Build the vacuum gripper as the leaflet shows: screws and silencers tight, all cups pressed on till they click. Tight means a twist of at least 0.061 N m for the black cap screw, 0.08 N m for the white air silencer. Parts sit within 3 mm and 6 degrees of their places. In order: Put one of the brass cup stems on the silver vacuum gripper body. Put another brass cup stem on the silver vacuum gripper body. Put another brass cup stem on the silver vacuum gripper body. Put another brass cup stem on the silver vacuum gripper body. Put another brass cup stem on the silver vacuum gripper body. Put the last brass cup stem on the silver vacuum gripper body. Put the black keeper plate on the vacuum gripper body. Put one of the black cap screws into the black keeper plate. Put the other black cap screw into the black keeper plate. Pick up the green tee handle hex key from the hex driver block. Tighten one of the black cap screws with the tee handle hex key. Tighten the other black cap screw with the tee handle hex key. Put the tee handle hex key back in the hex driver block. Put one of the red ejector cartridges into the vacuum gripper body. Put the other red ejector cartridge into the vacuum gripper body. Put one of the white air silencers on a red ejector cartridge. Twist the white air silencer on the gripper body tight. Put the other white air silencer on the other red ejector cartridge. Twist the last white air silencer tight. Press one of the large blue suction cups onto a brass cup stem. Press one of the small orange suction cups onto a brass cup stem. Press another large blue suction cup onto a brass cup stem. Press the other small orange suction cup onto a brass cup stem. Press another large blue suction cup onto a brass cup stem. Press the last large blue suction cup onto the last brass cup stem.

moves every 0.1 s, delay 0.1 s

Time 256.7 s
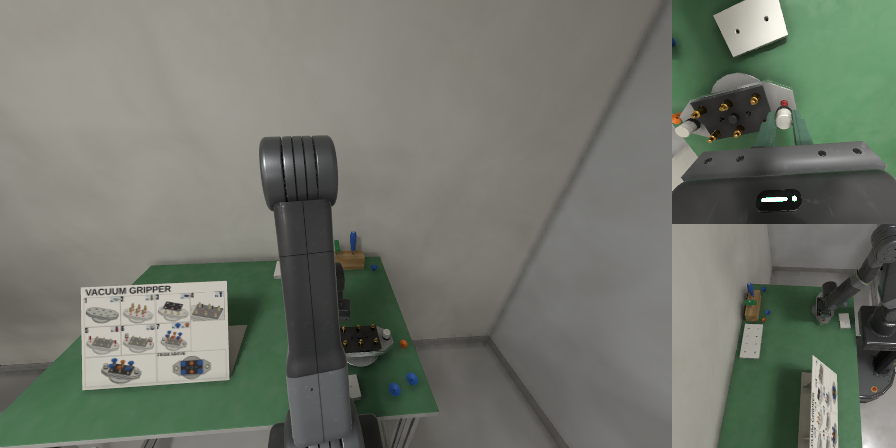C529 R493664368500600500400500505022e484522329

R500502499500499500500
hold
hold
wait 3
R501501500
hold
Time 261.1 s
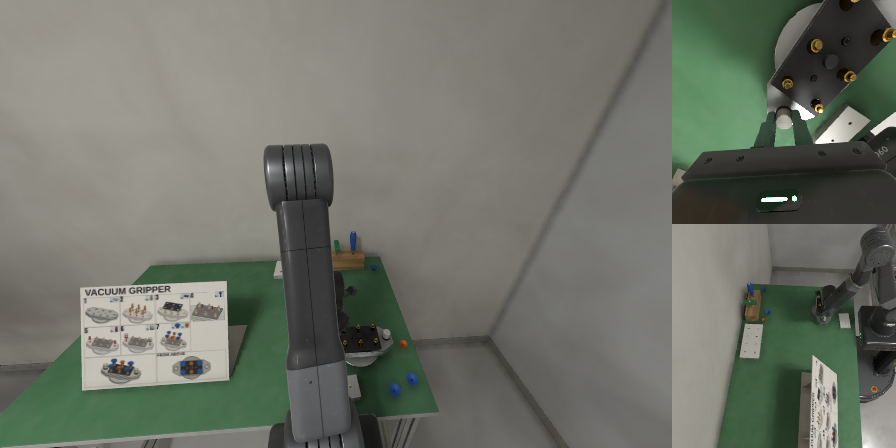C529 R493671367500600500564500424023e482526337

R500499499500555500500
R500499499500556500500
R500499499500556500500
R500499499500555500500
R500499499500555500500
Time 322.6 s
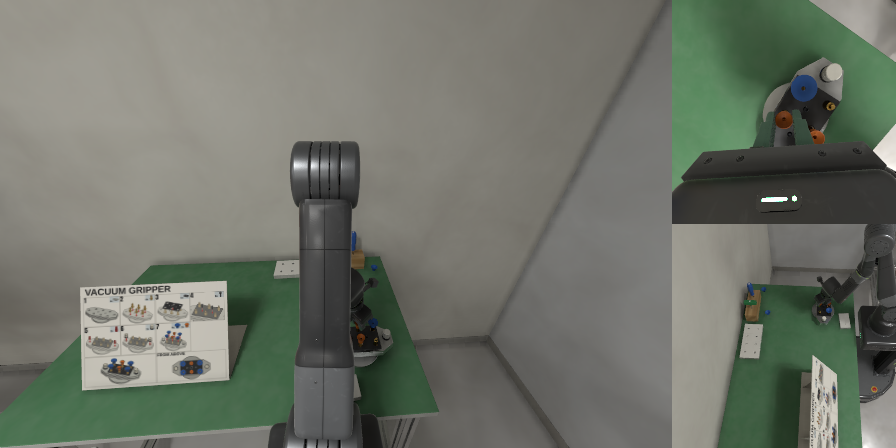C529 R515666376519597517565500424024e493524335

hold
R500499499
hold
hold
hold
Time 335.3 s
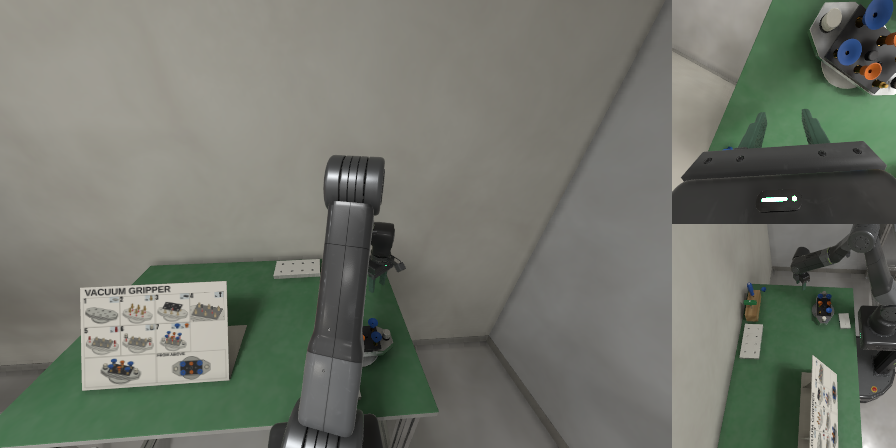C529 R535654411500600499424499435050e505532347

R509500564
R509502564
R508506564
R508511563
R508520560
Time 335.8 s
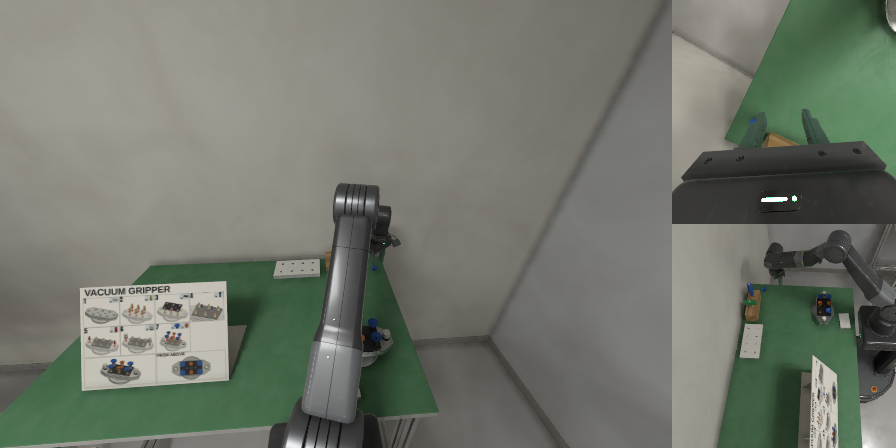C529 R539656446500600499424499435050e508552368

R508529555
R505536542
R503539527
R502531513
R501520504
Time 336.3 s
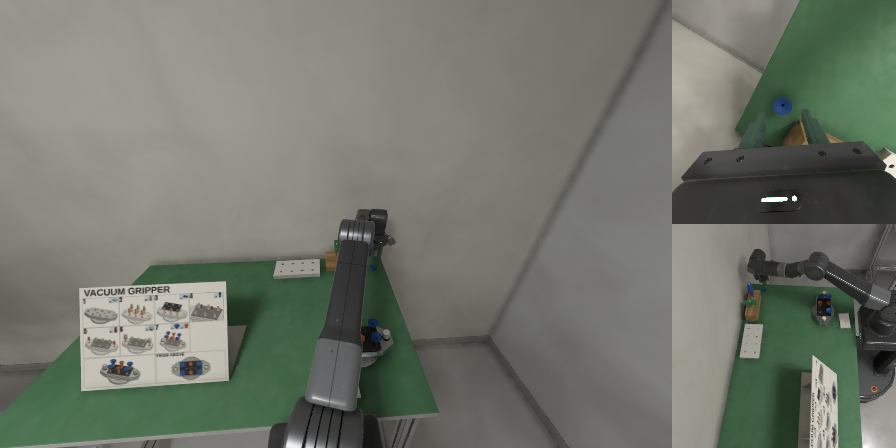C529 R542673469500600499424499435050e510585386

R500508500
hold
R499500499
hold
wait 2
R499498498
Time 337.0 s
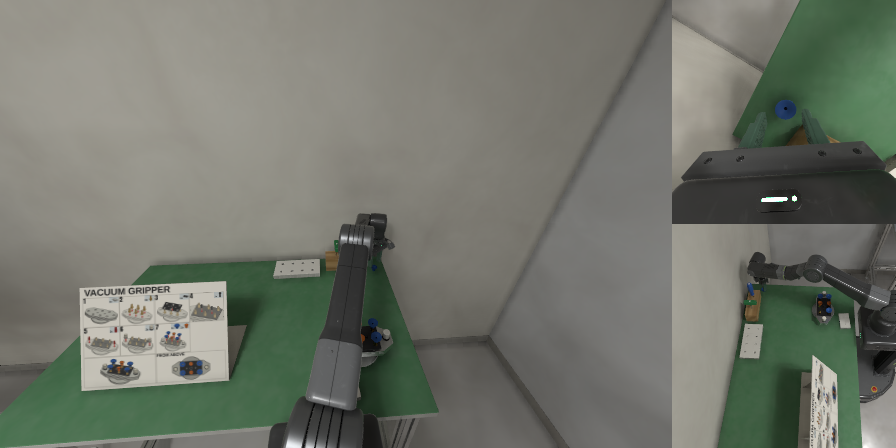C529 R543677470500600500424500435050e511589387

hold
hold
R499499499
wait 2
R499502498
R499505497
R499510496
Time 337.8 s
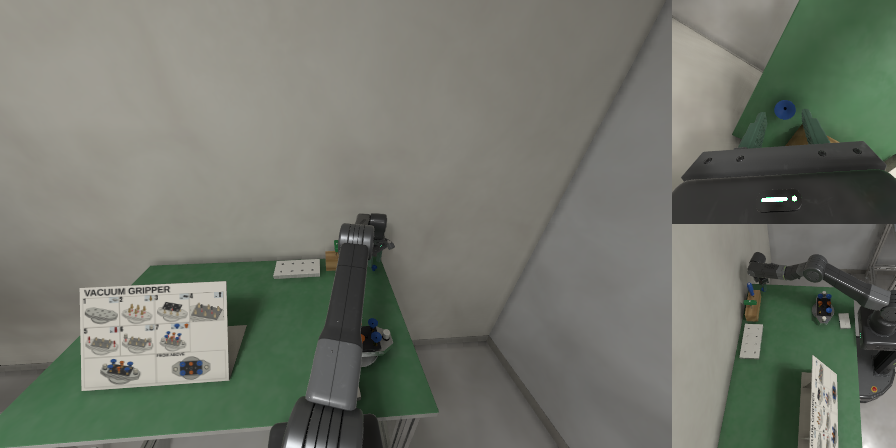C529 R542677469500600500424500435050e510589387

R499514497
R499513498
R499508499
hold
hold
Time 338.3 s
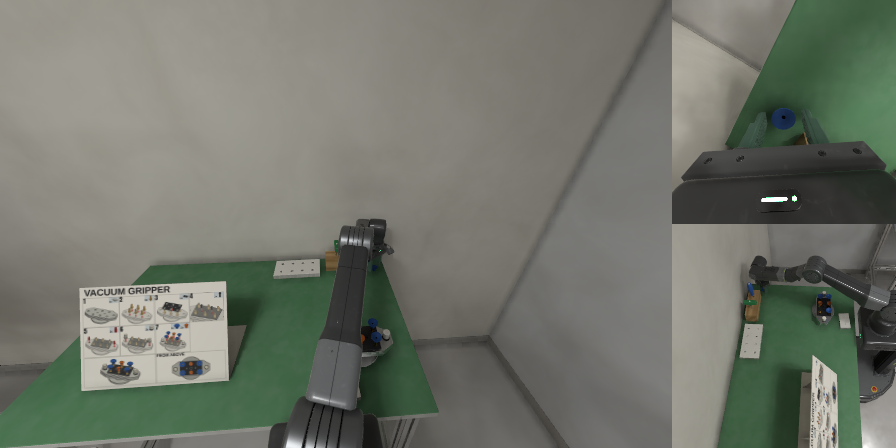C529 R542684468500600500424500435050e511591388

R500499499500500500460
R500499499500500500460
R499499498500500500460
hold
R499499499501500500460
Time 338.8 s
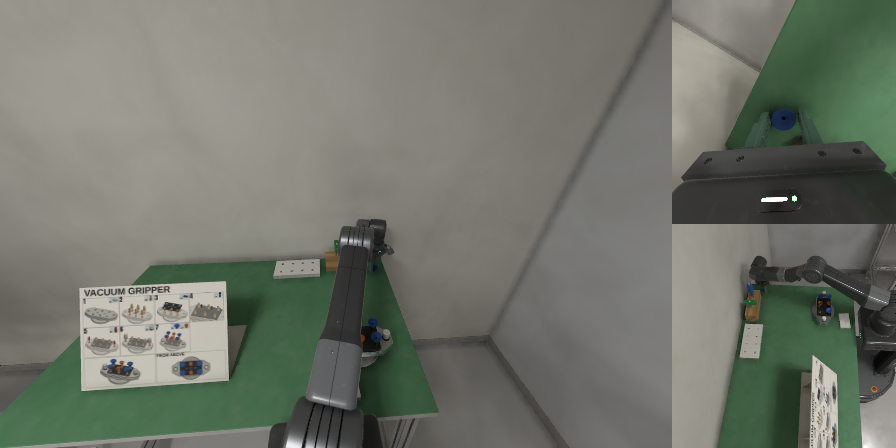C529 R542684468500600500424499435033e511592388

hold
R500498499
R500492499
R499483499
R498468496
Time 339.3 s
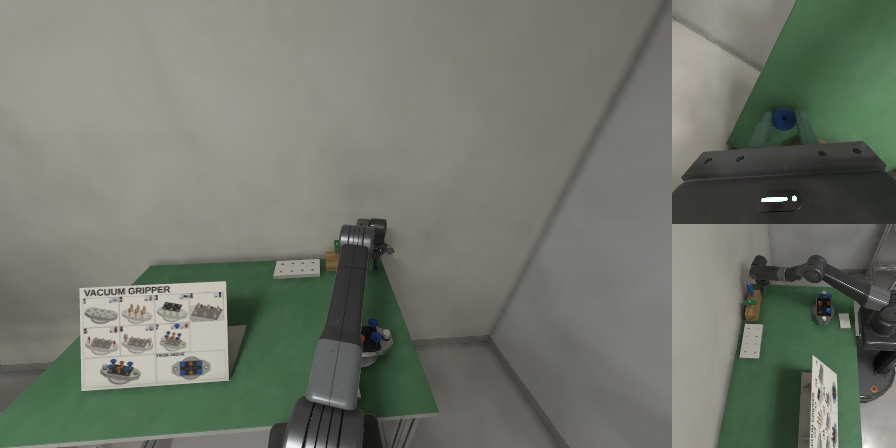C529 R542682468499600500424500435032e511590387

R497457492
R494451484
R491453474
R488461463
R485472454
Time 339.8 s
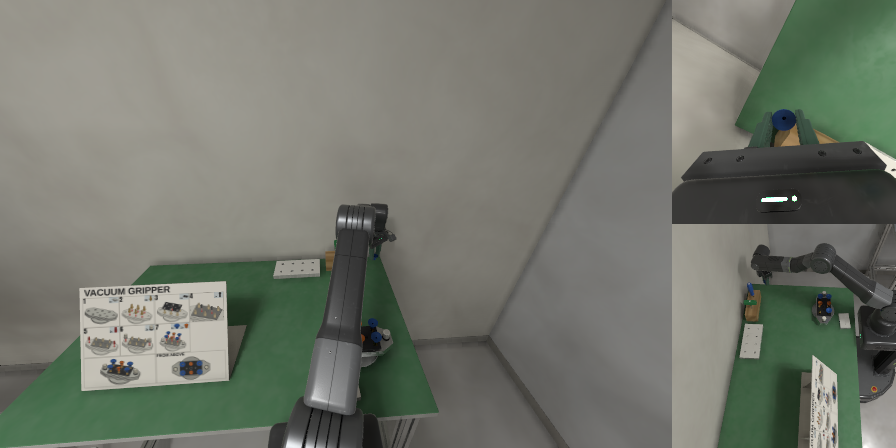C529 R540659460500600501424500435032e509571380

R483483449
R482491447
R481497447499500500500
R480499446
R479500446
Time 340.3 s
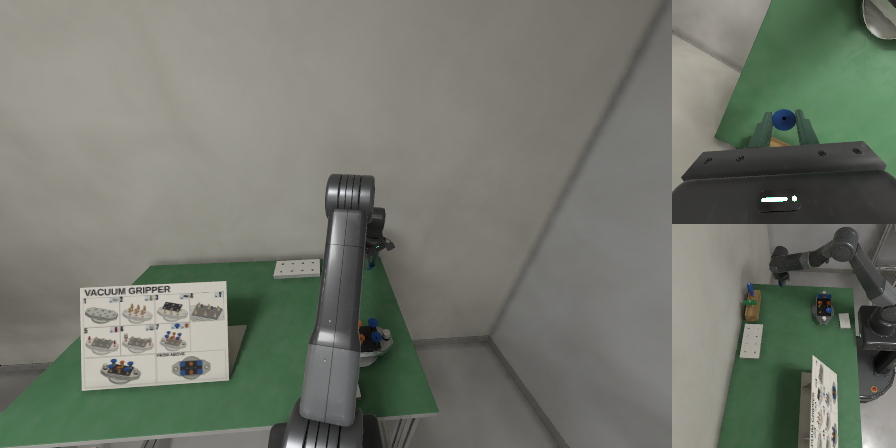C529 R531653433500600501424500435032e504545362

R479500447
R477500448
R476500448
R475500449
R473501449
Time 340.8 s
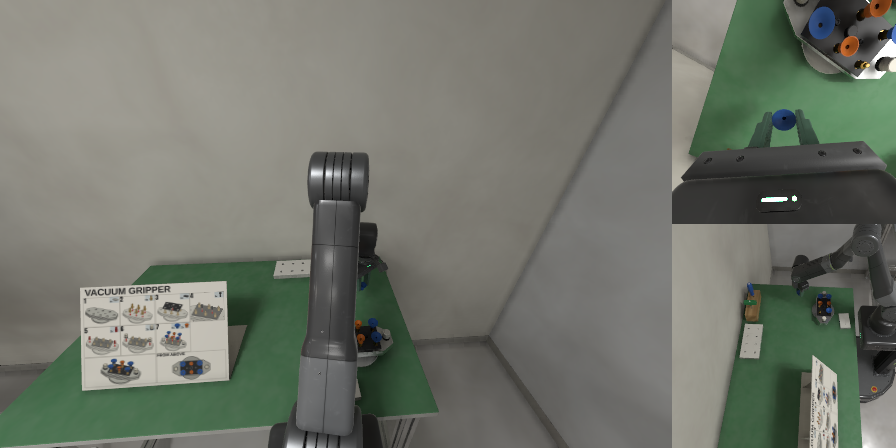C529 R519654405500600501424500435032e498530345

R473502450
R473504451
R474509455
R478514461
R486515474
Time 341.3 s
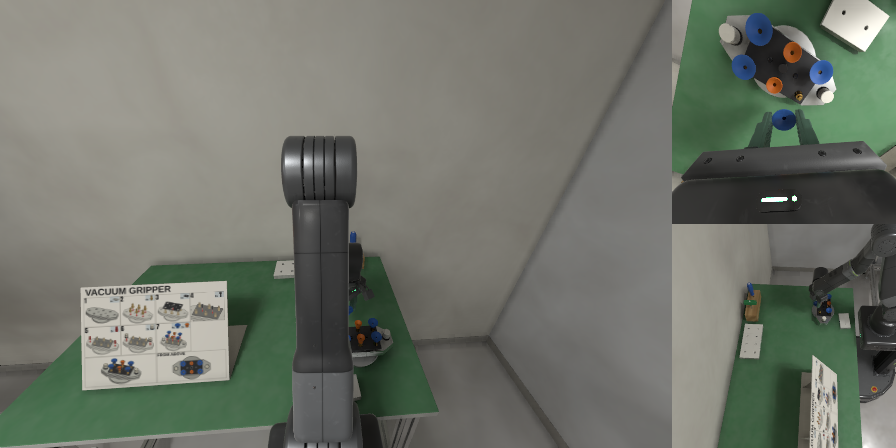C529 R505657379500600500424500435032e491522330

R493514487
R498509496
hold
hold
R500499499
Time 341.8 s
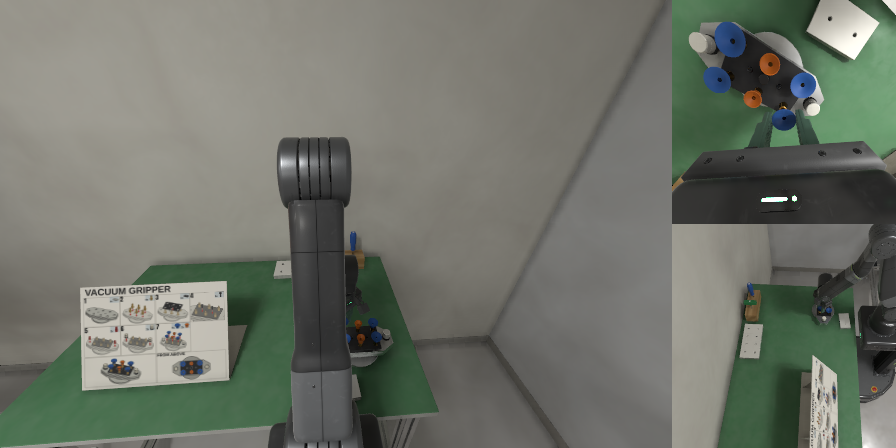C529 R502662374500600500424500435032e489522331

hold
R500502499
R500504500
R500505500
R500505500
R500505499
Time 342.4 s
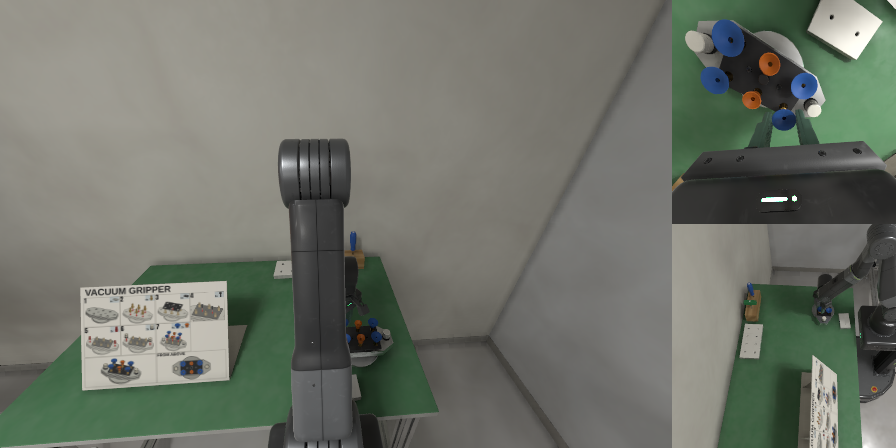C529 R502664374500600500424500435032e489523333

R500505499
R499507499
R499508499
R499506498
R499508498
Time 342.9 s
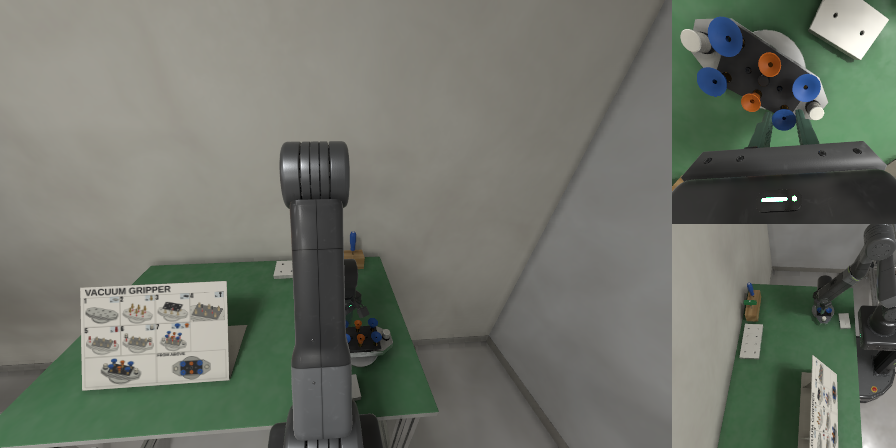C529 R502666375500600501424500435032e488524336

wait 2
R499506499
R499504499
R499501498
R499499498
R499497498
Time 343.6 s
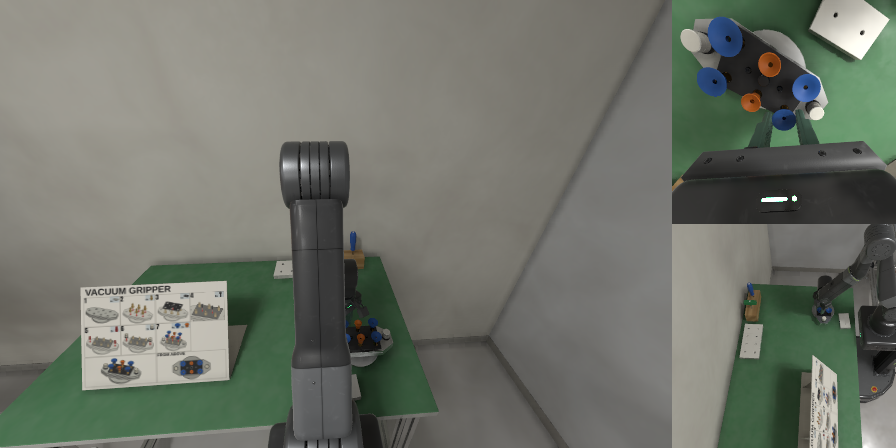C529 R502666375500600501424501435032e488524335

hold
hold
R500499499500500500500
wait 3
R500499499500500500510
hold
hold
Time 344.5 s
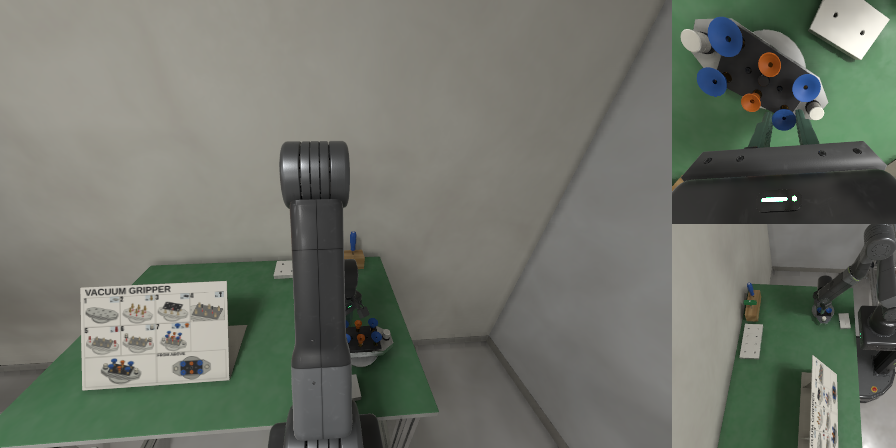C529 R503666374500600501424501435032e489524335

hold
R499497499
R499491499499500500500
R498483498499498499500
R494476497497493496500
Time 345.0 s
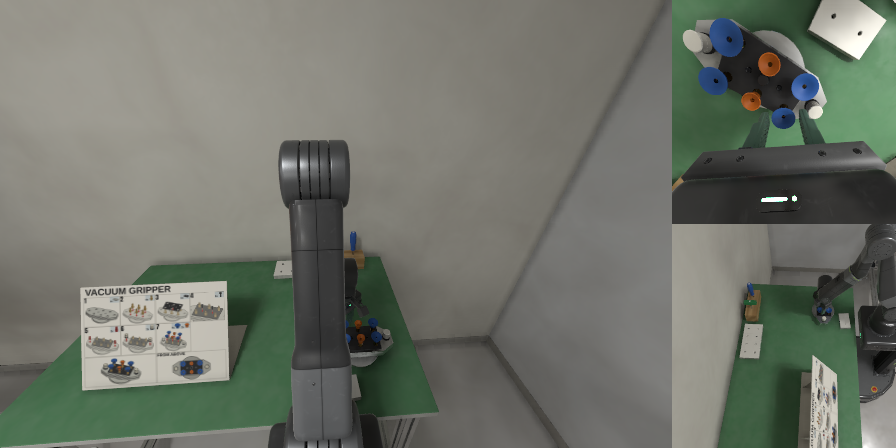C529 R502664374500600500424500435042e489523333

R487470495494487493497
R476467492491480489500
R467466490488476487500
R462467489485474487500
R460468489483474488500
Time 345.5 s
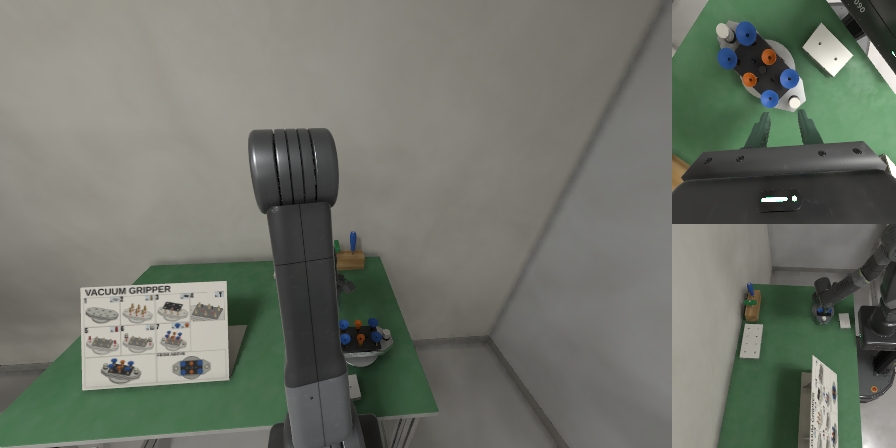C529 R493648371517598490445501416039e482518320

R460468488481475490500
R460468488479475491500
R460468488478476491500
R461468489478478492500
R465470490478481494500
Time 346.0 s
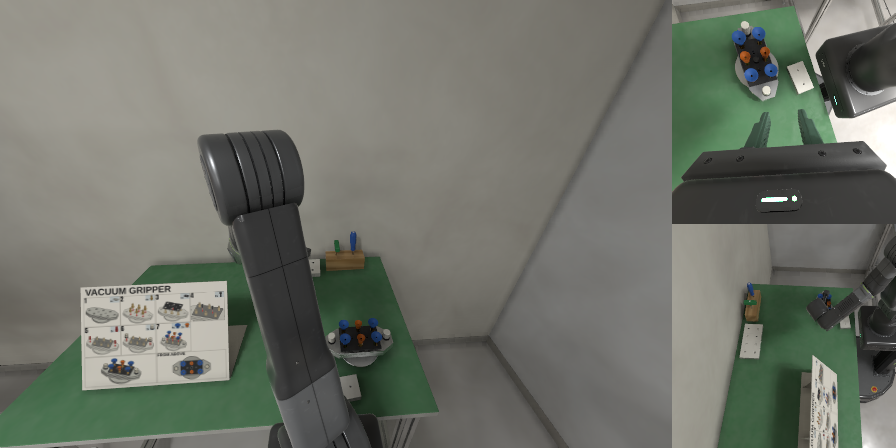C529 R471630365545585473488476404039e470519317

R472475492481485495500
R481483494488491497500
R489490496493496499500
hold
hold
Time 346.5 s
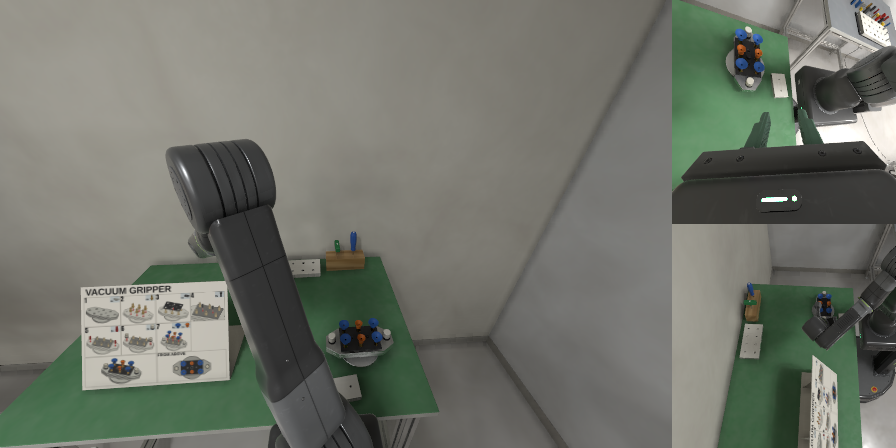C529 R458618362559572464507451413039e461522319

R501500499
hold
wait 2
R502500500
R503501500
hold
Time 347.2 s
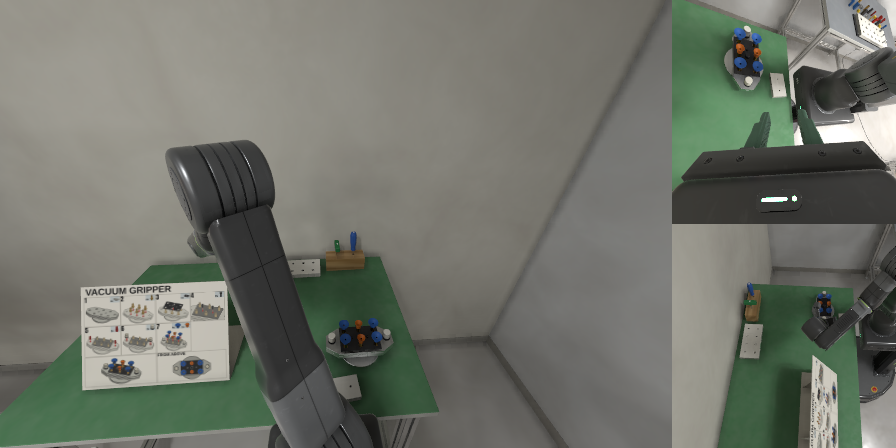C529 R458619362559572463507450414039e461522319

hold
hold
B500503500
B500511500
B500522500
B500533500
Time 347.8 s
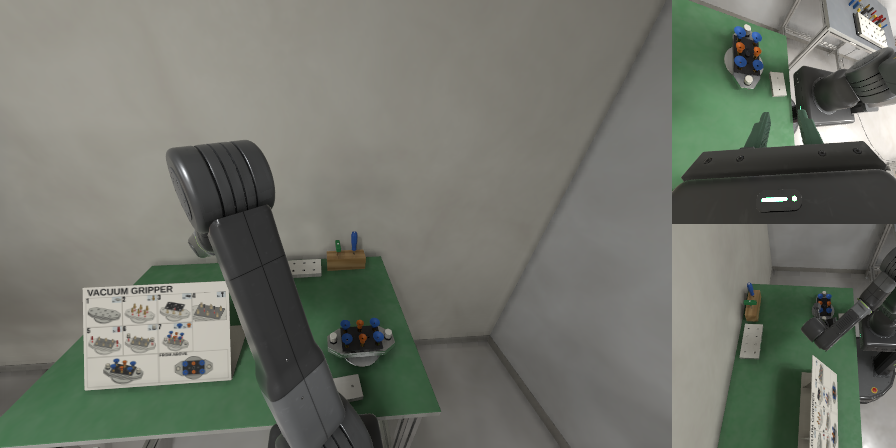C529 R458619362559572463507450414039e461522319

B500542500
B500550500
B500556500
B500561500
B500565500
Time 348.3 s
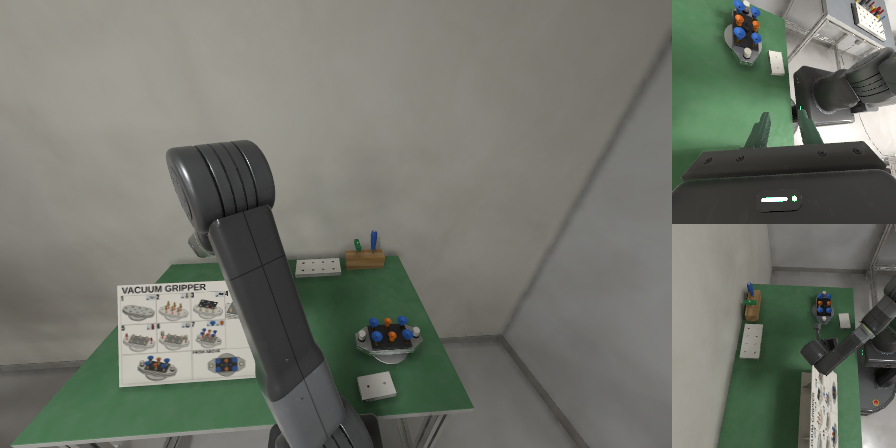C529 R458619362559572463507450414039e464522319

B500567499
B500568499
B500566500
B500563500
B500558500
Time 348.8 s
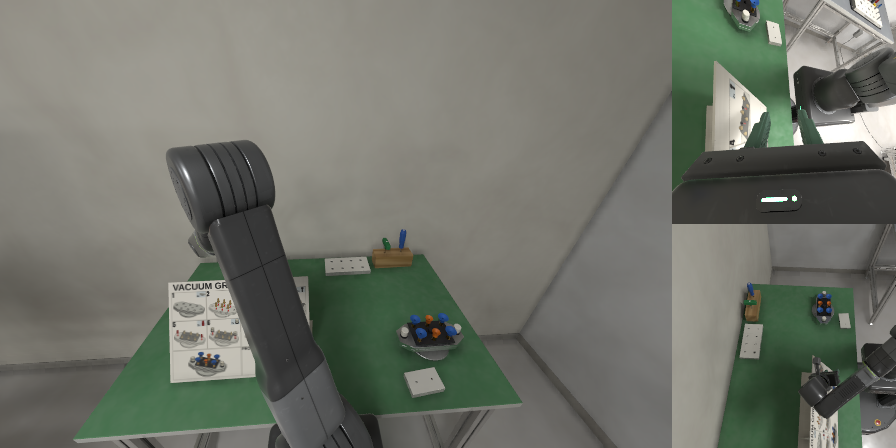C529 R458619362559572463507450414039e465522320

B500552500
B500545500
B500536500
B500526500
B500516500
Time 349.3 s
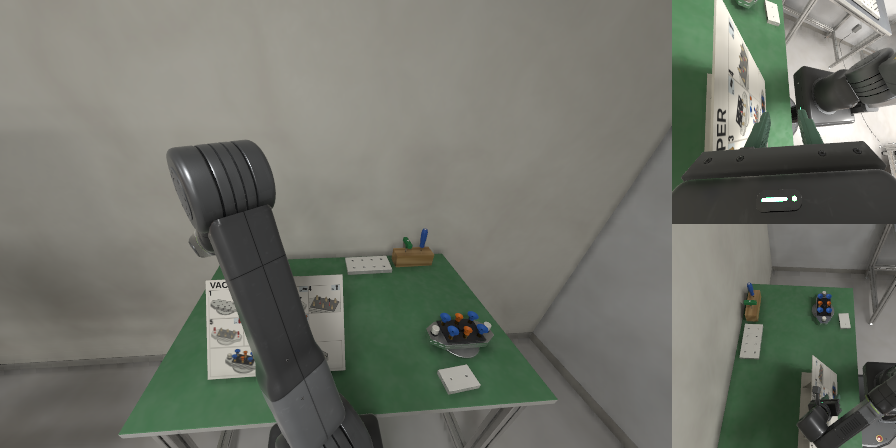C529 R459619362559572463507450414039e464522319

hold
hold
hold
hold
hold
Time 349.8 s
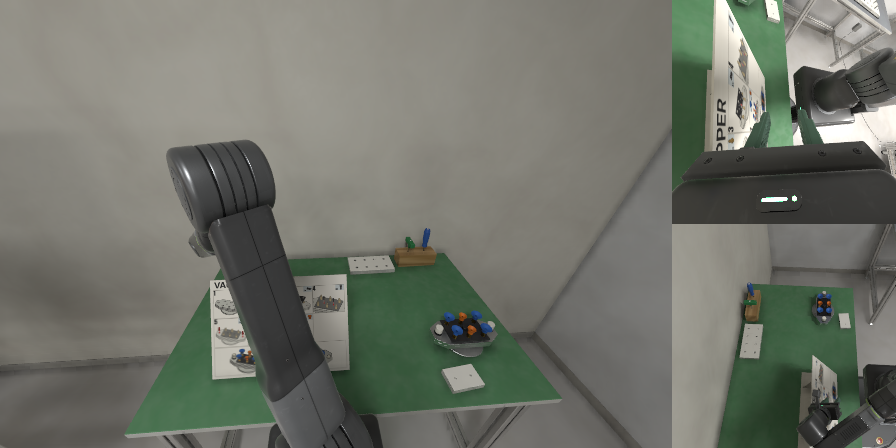C529 R458619362559572463507450414039e461522319

hold
hold
R500494501
R498487504
R492484514
R485485526
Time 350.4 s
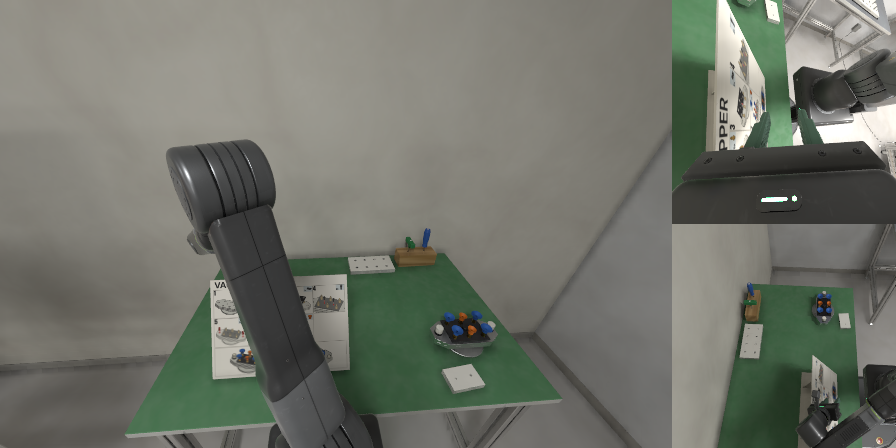C529 R457616363559572463507450414039e462522319

R478492537
R476500541
R482508536
R490512526
R499513512
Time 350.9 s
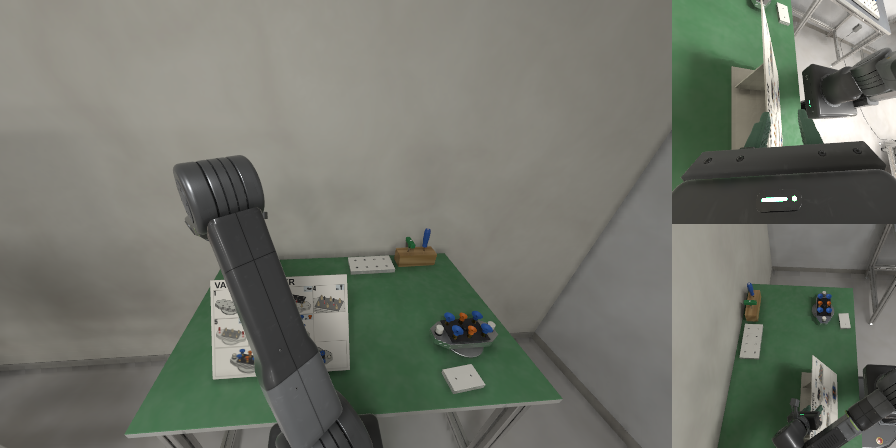C529 R447614381559571463507450414039e453530331

R505511502
R506506498
hold
hold
hold
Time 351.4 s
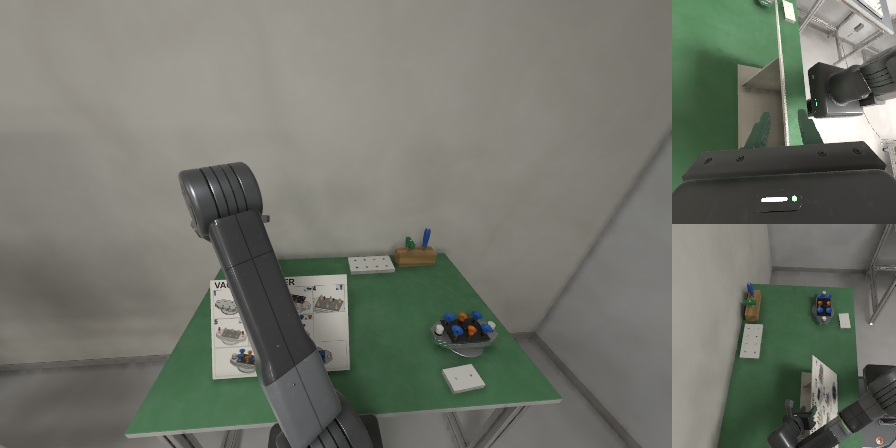C529 R447619384559572463507450414039e451533334

R504502498
R507504496
R512508494
R515511493
R516514491
R514514491
